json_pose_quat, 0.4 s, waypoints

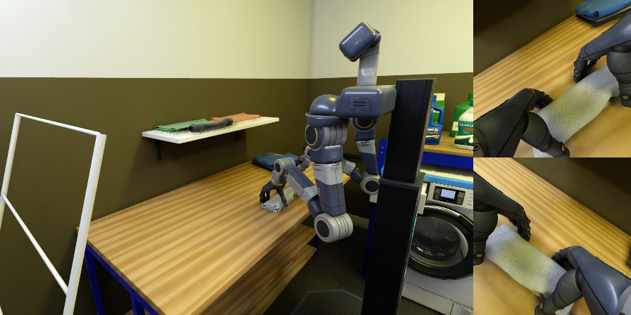R 356 -62 825, -15 19 -97, 97 19 -11, 95, tips 15 -8 124, 21 102 125, 4 101 125, -13 102 122, -27 98 106. L 351 62 824, -13 -20 -97, -99 12 11, 94, tips 15 8 124, 21 -101 125, 4 -101 125, -13 -102 122, -28 -101 104. Base. Camera -224 986 1354, 64 -72 -28, -75 -66 -3
{"right": {"position": [0.356, -0.062, 0.825], "rotation": [0.118, -0.634, -0.764, -0.024], "gripper": 0.095, "thumb": [0.015, -0.008, 0.124], "index": [0.021, 0.102, 0.125], "middle": [0.004, 0.101, 0.125], "ring": [-0.013, 0.102, 0.122], "little": [-0.027, 0.098, 0.106]}, "left": {"position": [0.351, 0.062, 0.824], "rotation": [0.117, 0.661, -0.740, 0.030], "gripper": 0.094, "thumb": [0.015, 0.008, 0.124], "index": [0.021, -0.101, 0.125], "middle": [0.004, -0.101, 0.125], "ring": [-0.013, -0.102, 0.122], "little": [-0.028, -0.101, 0.104]}, "base": [0.000, 0.000, 0.000]}

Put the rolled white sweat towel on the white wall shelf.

{"right": {"rotation": [0.116, -0.634, -0.764, -0.026], "gripper": 0.070, "thumb": [0.015, 0.005, 0.124], "index": [0.021, 0.089, 0.125], "middle": [0.004, 0.088, 0.125], "ring": [-0.013, 0.089, 0.122], "little": [-0.027, 0.084, 0.109]}, "left": {"position": [0.352, 0.062, 0.824], "gripper": 0.070, "thumb": [0.015, -0.005, 0.124], "index": [0.021, -0.088, 0.125], "middle": [0.004, -0.089, 0.125], "ring": [-0.013, -0.091, 0.122], "little": [-0.028, -0.091, 0.108]}}
